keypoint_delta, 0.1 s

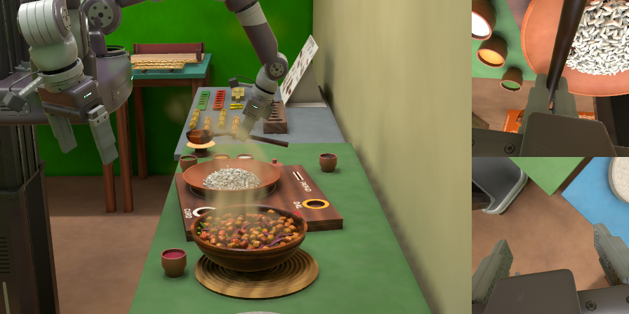R -253 331 1106, 17 96 22, 78 1 -63, 94. L 8 536 1892, -42 90 10, -22 0 -97, 10. Base. Camera 685, -1 30 95, 100 2 0

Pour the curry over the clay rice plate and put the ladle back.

R501499502500501499500501499 L501501502501499508497500489 B488467500
